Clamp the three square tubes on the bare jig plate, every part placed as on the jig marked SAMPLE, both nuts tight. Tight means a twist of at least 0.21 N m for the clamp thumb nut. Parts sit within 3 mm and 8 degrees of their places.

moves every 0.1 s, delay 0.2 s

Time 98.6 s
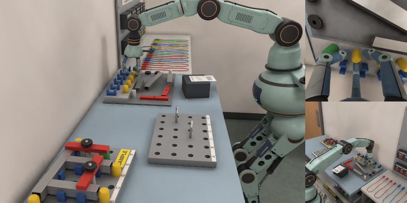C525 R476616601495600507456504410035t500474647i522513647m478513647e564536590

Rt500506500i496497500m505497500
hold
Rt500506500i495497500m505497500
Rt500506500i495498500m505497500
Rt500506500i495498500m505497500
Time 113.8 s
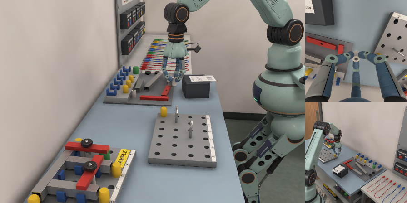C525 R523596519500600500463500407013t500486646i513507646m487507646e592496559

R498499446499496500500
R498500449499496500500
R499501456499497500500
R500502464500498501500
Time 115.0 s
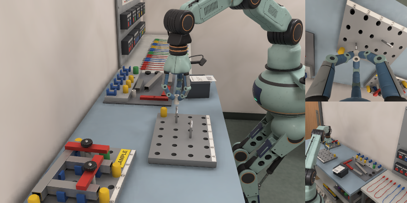C525 R522597479500600499472499404013t500486646i513507646m487508646e587519534

hold
hold
R501503500501500501500
R501506499502500501500
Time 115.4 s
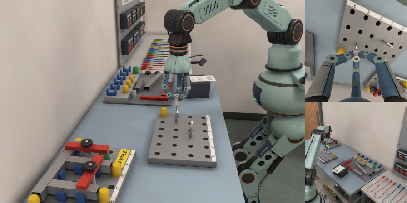C525 R522597479500600499472499404013t500486646i513507647m487507646e587519534

R501506499
R500506500
R500506500
R500507500
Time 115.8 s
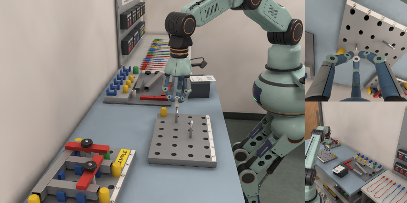C525 R522599479499600501472501404013t500486646i513507647m487507646e587519534

R500509500
R500511500
R500515500
R500518500
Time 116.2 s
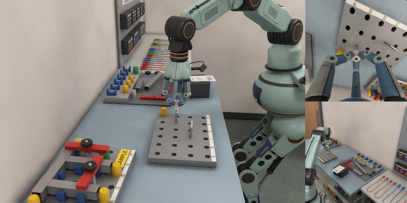C525 R522603479499600501472501404013t500486646i513507647m487507646e587520533

R500521501
R500521500
R500518500
R500513500
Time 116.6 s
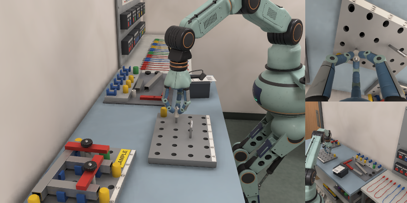C525 R522611479499600501472501404013t500486646i513507647m487507646e586523533

R500508500
R500504500
R500502500
hold
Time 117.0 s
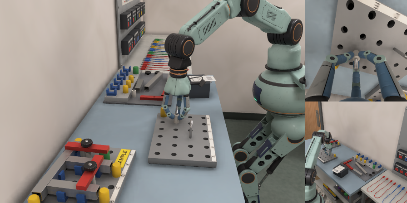C525 R522616479499600501472501404013t500486646i513507647m487507646e585526532

hold
Rt500503498i496497498m504498498
Rt500501500i499500500m501500500
Rt500498500i502501500m498501500
Rt500496500i504502500m497502500
hold
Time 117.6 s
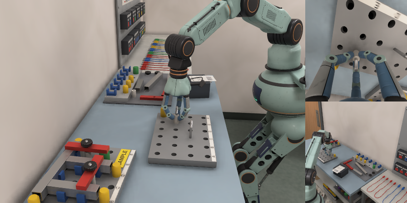C525 R522616479499600501472501404015t500485647i513508647m486508647e585526532

hold
hold
hold
R500498500m499500500
R500495500
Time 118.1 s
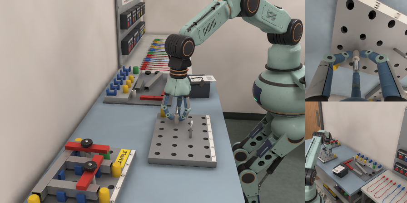C525 R522616479499600501472501404022t500481647i517509647m484509647e585526532

R500488500
R500481500t500499500
R499473503
R497465507
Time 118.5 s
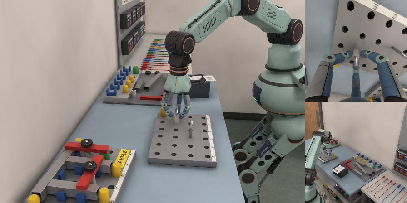C525 R522613479499600501472500404023t500481646i517510647m483510647e586524532

R492463517500499500500
R487464530500498501500
R483470541
R481477546501499501500
